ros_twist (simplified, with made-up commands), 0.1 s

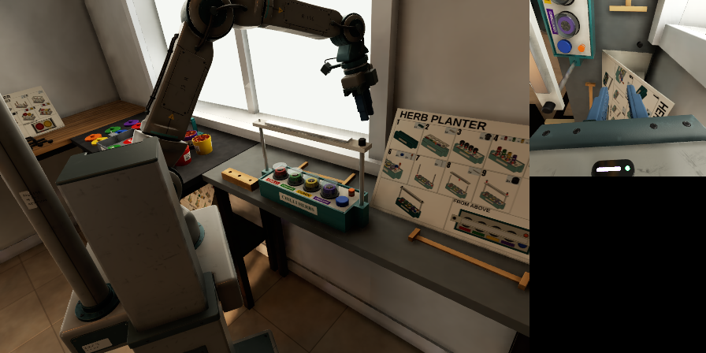R 152 -587 283, -15 -18 -97, 64 -77 4, 28. Base. Camera -617 -125 624, 85 -17 -50, -27 -95 -14

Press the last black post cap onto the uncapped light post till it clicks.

twist: {linear: {x: 0.069, y: -0.103, z: -0.186}, angular: {x: -0.27, y: 0.19, z: 0.29}}
gripper: {position: 0.028}
cmd_vel: {linear: {x: 0.000, y: 0.000}, angular: {z: 0.00}}
